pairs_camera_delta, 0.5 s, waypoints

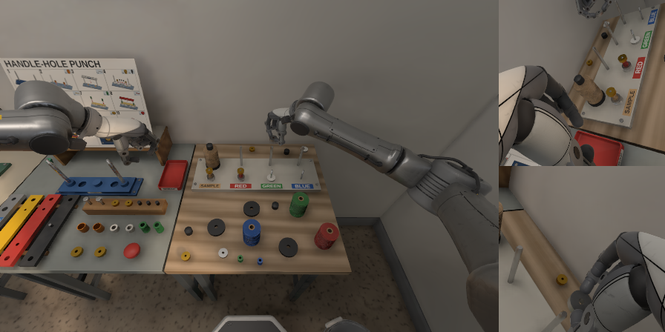R 87 -98 752, -11 69 71, -49 -66 57, 11, tips 17 32 122, 18 70 124, 7 48 68, -11 47 60. L -299 -25 592, 0 67 74, -71 53 -47, 12, tips 16 -31 122, 18 -71 123, 7 -47 80, -11 -43 71. Base. Head 0 48. Camera 649, 0 -67 -75

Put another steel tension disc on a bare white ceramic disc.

R: position x=-3 y=+70 z=-24 rotation rx=-0.8 ry=+0.3 rz=+0.3 grip=-11 thumb thumb_x=+0 thumb_y=+5 thumb_z=-1 index index_x=+1 index_y=-4 index_z=-2 middle middle_x=+0 middle_y=+0 middle_z=+0 ring ring_x=+0 ring_y=-1 ring_z=+0 | L: position x=+0 y=+0 z=+0 rotation rx=+0.0 ry=-0.1 rz=+0.1 grip=+1 thumb thumb_x=+0 thumb_y=+0 thumb_z=+0 index index_x=+0 index_y=-1 index_z=+1 middle middle_x=-1 middle_y=+0 middle_z=+0 ring ring_x=+0 ring_y=+0 ring_z=-1 | base forward=+0 left=+0 turn_left=+0.0 | head pan=-0.3 tilt=+0.0
